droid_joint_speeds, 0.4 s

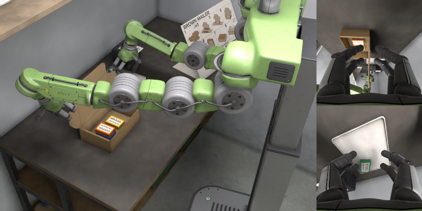R joints 7 13 57 36 37 -112 -30, 650 -264 88, 23 -3 -97, 49 86 9, 57, tips 19 -37 146, 18 36 146, -18 36 147, -18 -36 146. L joints 12 74 5 20 80 -138 -143, 691 216 217, -8 -46 -88, 99 -16 0, 26, tips 19 21 146, 18 -21 147, -18 -21 147, -18 21 147. Torso joints 687. Base. Camera 11 1127 1202, 24 -71 -66, -95 -32 0

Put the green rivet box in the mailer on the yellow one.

[0.18, 1.28, -1.15, -0.64, -0.27, 0.60, -0.31, 0.54, 0.000, 0.000, 0.000, 0.000, 0.000, 0.000, 0.000, 0.000, 0.000, 0.000, 0.000, 0.000, 0.00, -0.03, 0.04, 0.00, 0.02, -0.02, 0.02, 0.79, 0.000, 0.000, 0.000, 0.000, 0.000, 0.000, 0.000, 0.000, 0.000, 0.000, 0.000, 0.000, 0.000, 0.000, 0.000, 0.000]
